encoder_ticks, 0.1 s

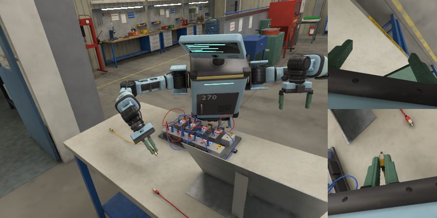R joints 120 69 -98 92 -62 49 -17, 591 -350 111, 43 55 -71, 55 -79 -27, 11. L joints 138 77 -85 132 -77 101 -124, 372 335 207, 19 1 -98, 0 100 1, 110. Torso joints 418. Base. Camera 1287 -168 686, -88 -14 -45, -11 99 -10
3412,2837,938,3094,1346,2608,1853,11,3623,2922,1081,3549,1171,3192,641,110,418,0,0,2048

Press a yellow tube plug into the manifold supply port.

3457,2746,932,2991,1327,2688,1976,0,3622,2923,1080,3550,1171,3191,641,110,418,0,0,2048
